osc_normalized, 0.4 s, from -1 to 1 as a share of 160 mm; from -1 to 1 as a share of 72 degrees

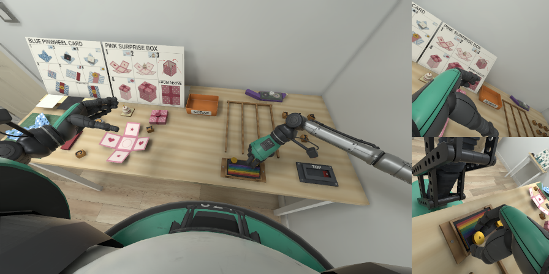R 350 -172 47, 1 -1 -100, -53 85 -1, 29, tips 15 25 124, 24 69 125, 7 70 125, -10 42 64, -22 40 58. L 349 321 285, 43 -84 -34, -90 -44 -4, 96, tips 15 12 123, 21 -106 124, 4 -106 125, -13 -107 122, -28 -104 102. Base. Camera 80 8 618, 55 7 -84, 12 -99 0

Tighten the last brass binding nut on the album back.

[0.003, 0.005, -0.002, 0.000, 0.006, 0.682, 0.39, 0.000, 0.000, 0.000, 0.000, 0.000, 0.000, 0.000, 0.000, 0.000, 0.000, -0.006, 0.007, 0.005, -0.007, 0.006, 0.000, 0.000, 0.000, 0.000, 0.000, 0.000, -1.00, 0.000, 0.000, 0.000, 0.000, 0.000, 0.000, 0.000, 0.000, 0.000, 0.000, 0.000, 0.000, 0.000, 0.000, 0.000, 0.000, 0.000, 0.000]
